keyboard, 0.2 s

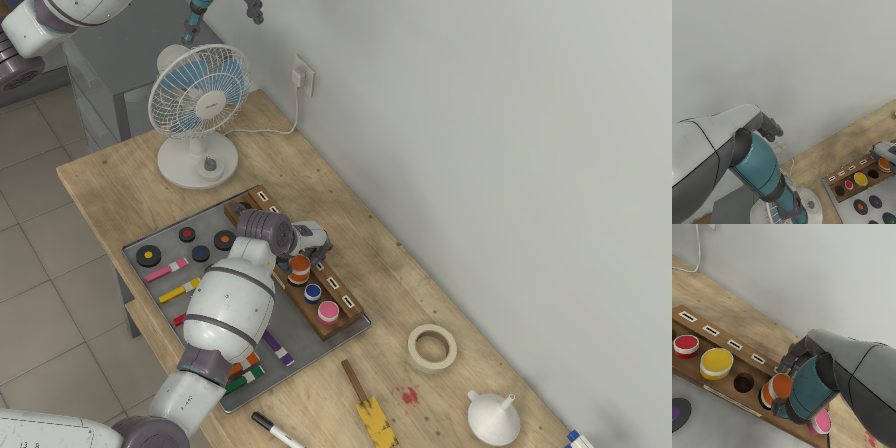R 67 1267 852, 0 100 0, 81 0 59, 41, tips 21 28 153, 34 89 154, 9 89 154. L -116 790 1045, 0 100 0, -80 0 -60, 119, tips 21 14 152, 30 -130 154, 6 -130 154. Base. Camera 1371, 9 79 60, 99 -12 0

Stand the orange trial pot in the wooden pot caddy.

R> a1 f5 x15
